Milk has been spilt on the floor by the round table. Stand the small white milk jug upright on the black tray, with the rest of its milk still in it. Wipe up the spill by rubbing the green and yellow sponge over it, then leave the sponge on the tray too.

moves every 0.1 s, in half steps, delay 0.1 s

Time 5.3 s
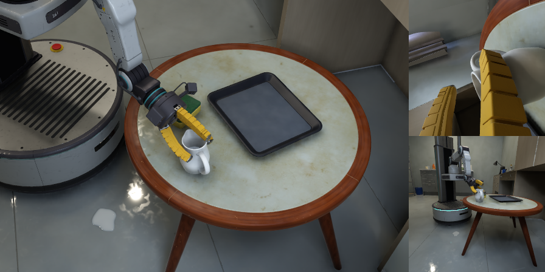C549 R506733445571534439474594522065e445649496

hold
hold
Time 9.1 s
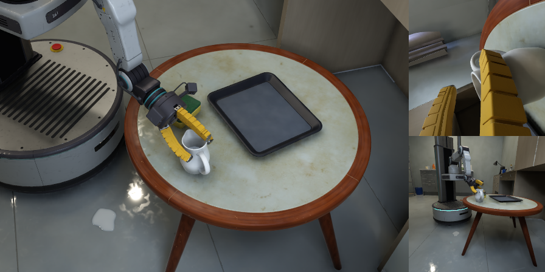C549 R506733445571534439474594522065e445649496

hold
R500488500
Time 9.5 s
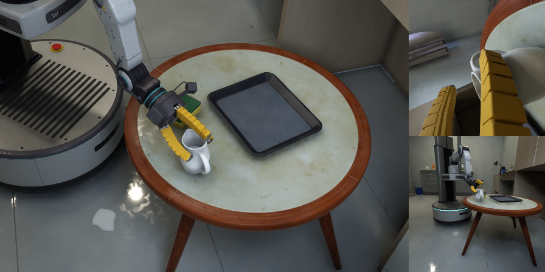C549 R506731445571534439474594522065e445649496

R521444515500496500500
R547456531500490500500
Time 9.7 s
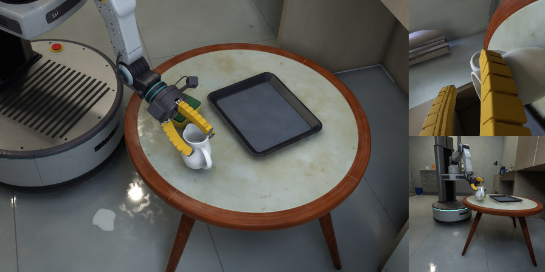C549 R507726446572534439474594522065e445645497

R570476547500486500500
R583492557500484500500
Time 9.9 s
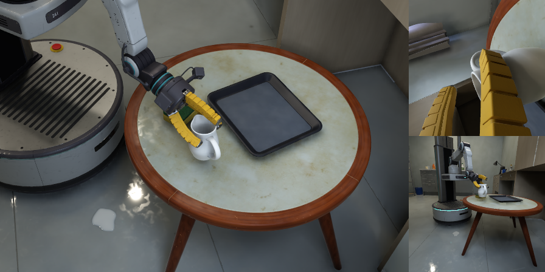C549 R513723449574534443472594521065e446640499

R584496558500484500500
R584498561500484500500
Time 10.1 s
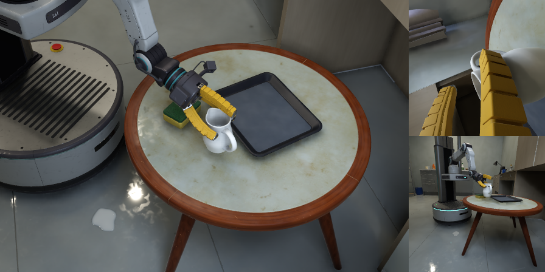C549 R522722455578534447471594519065e449641503

R584498561500484500500
R584498561500484500500
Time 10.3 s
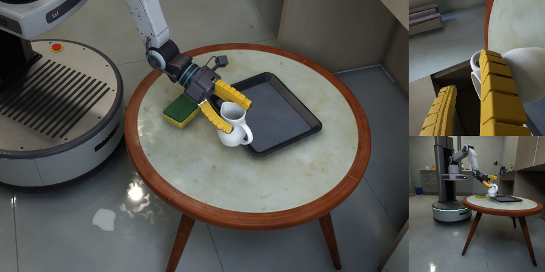C549 R531722461581534452470594517065e452643507

R583498560500486500500
R584498558500486500500
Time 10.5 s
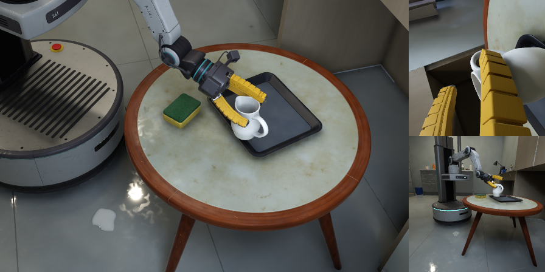C549 R540722468583534456469594515065e455646511

R584498558500486500500
R583498560500486500500
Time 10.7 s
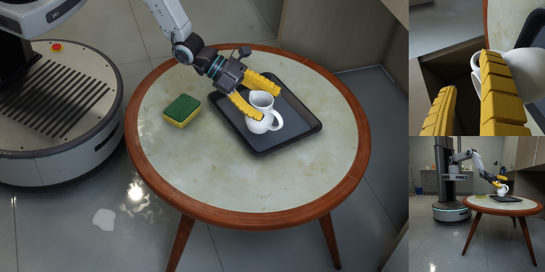C549 R547722472585534459469594514065e458650515

R580500557500488500500
R568512550500490500500
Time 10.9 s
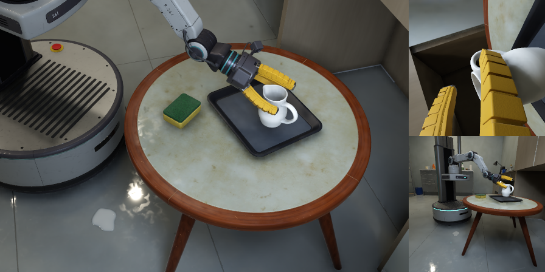C549 R556722478587534464468594513065e460655518

R552524537501492498500
R529526524
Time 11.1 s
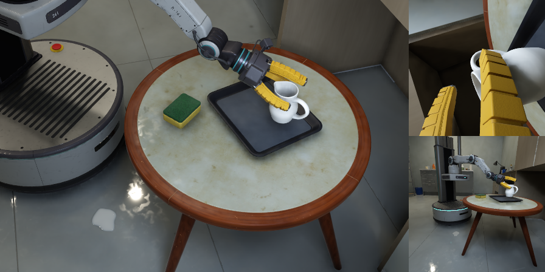C549 R564724483588535467467594511065e461662522

R511522509498498499500
R502510501
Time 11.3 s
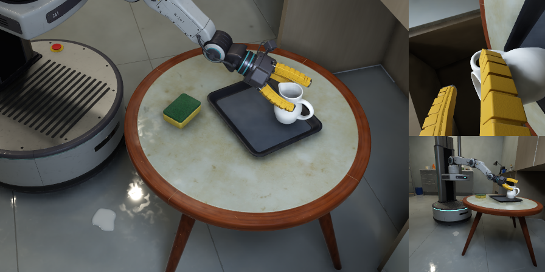C549 R568727486589534469468594511065e461671524

hold
hold
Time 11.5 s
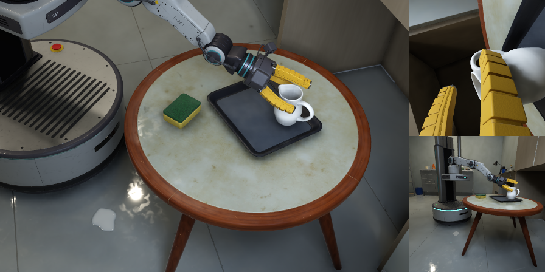C549 R568729486589534469468594510065e460674524

hold
hold
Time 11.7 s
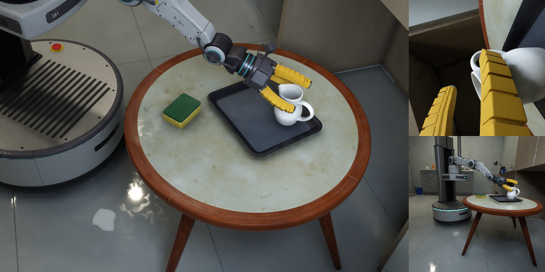C549 R568729487589534469468594510065e460674524

R497500500
R497504500
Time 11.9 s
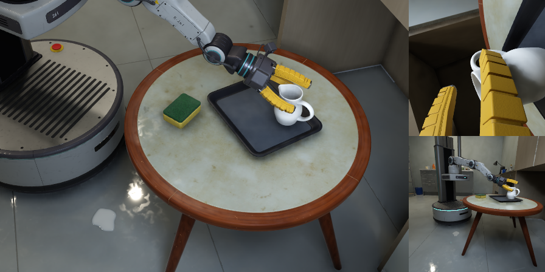C549 R568729486589534469468594510065e460674524

R496512502
R494514501
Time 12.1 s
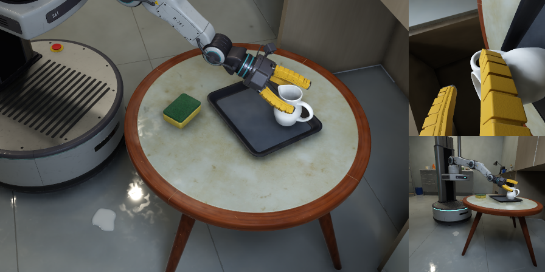C549 R568730487589534469468594510065e460674524

R493512502
R494506501500500500532
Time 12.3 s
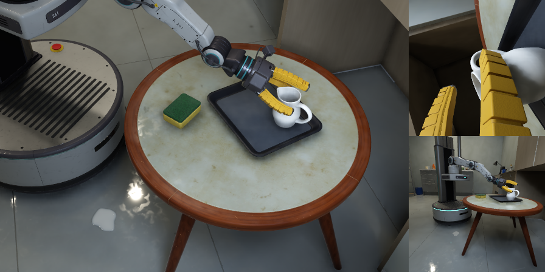C549 R568732487589534469468594510065e460676524

hold
hold
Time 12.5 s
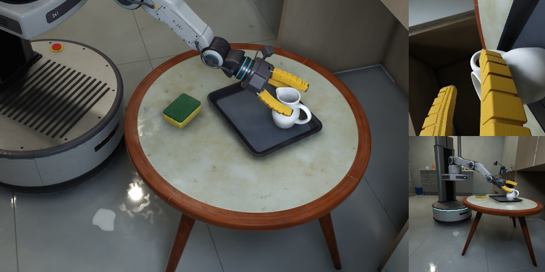C549 R567732487589534469468594510065e460676524

hold
hold
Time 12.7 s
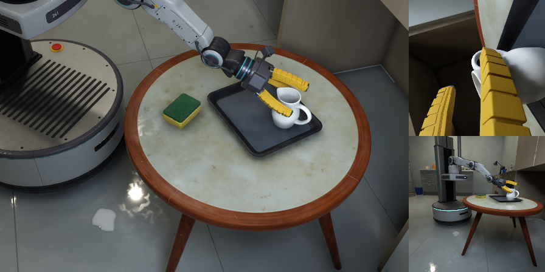C549 R567732487589534469468594510073e460676524

R498500499
hold
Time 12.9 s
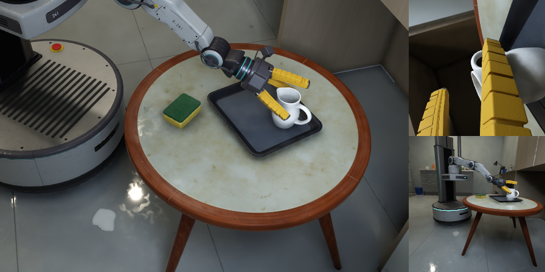C549 R567732487589534469468594510090e460676524

hold
hold
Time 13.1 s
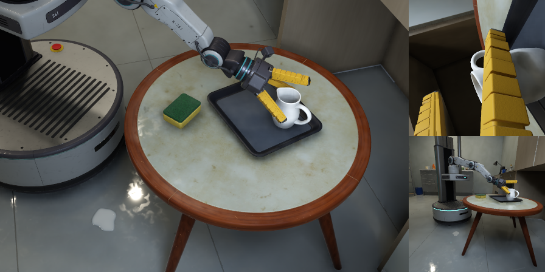C549 R567732487589534469467594510101e459677524

hold
hold
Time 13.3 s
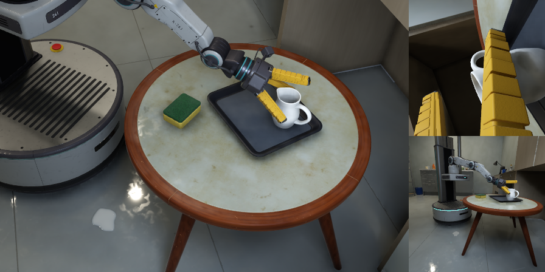C549 R567732487589534469467594510101e459677524

hold
hold
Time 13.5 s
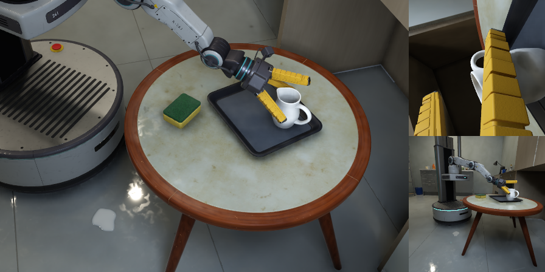C549 R567733487589534469467594510101e459677524

hold
R487494503
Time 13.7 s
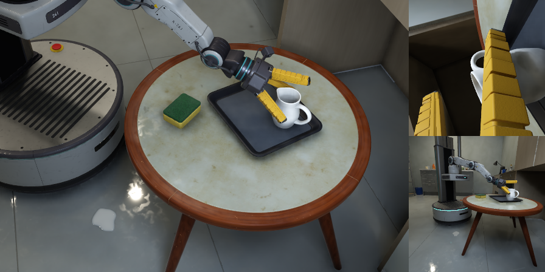C549 R567733487589534469467594510101e459677524

R474488507
R460482511
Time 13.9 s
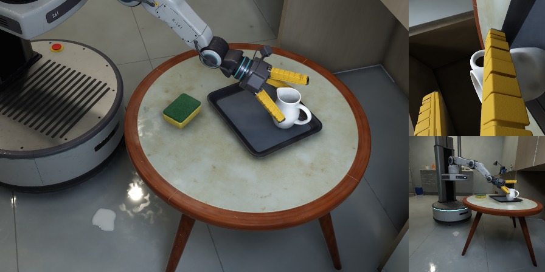C549 R566732487589534469467594510101e460674524

R449482515500500503500
R436484515501500508500
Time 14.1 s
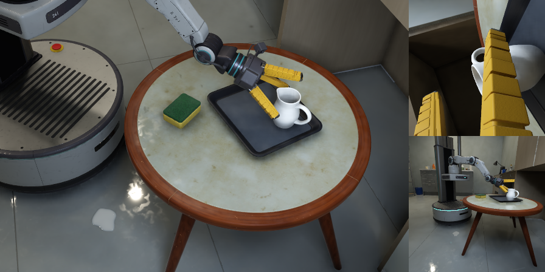C549 R561730489589534469467594510101e461666523

R413498512502500530500
R392512505505498551500
